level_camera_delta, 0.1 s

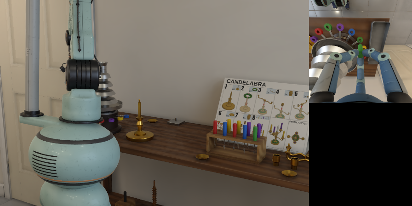R -378 423 2008, 0 100 -1, -50 1 87, 10, tips 0 -13 146, 11 7 146, -10 7 146. Base. Camera 626, 0 24 97, 100 0 0

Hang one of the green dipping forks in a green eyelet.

R500526500501500501490t500512494i481491488m519491488 B500500500
